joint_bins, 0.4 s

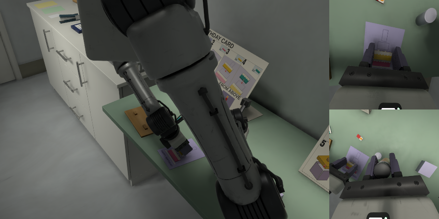R joints 29 17 -96 96 10 -46 -150, 266 91 139, 21 53 -82, 93 -37 1, 28. L joints -32 16 -43 94 -48 -60 -82, 112 150 41, 45 25 -86, 49 -87 0, 45. Torso joints 621. Base. Camera 82 -643 825, -4 79 -62, 100 5 0

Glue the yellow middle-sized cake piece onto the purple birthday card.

128 128 128 128 128 128 128 0 129 127 128 124 126 130 130 107 128 128 128 128
